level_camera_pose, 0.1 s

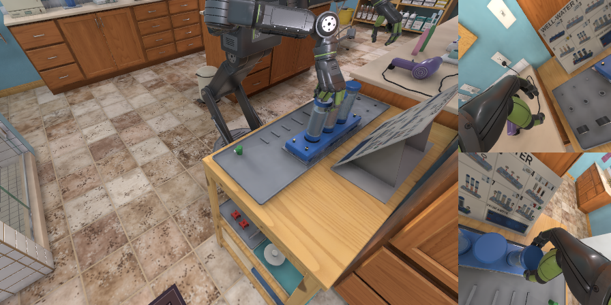R 301 391 624, -7 98 17, 38 19 -90, 51, tips 13 11 125, 24 77 125, 6 77 125, -10 41 59, -21 40 53. L 654 331 1010, 2 100 -3, -63 4 78, 41, tips 15 -19 124, 23 -74 126, 6 -75 126, -10 -40 66, -22 -39 60. Base. Camera 1379, -2 70 71, 100 3 0
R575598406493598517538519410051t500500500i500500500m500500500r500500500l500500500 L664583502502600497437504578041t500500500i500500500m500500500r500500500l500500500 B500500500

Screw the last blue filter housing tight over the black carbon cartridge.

R575597405501598518493518402037t503518498i499494499m500495499r500501498l500500499 Lt500501500i500499500l500500499
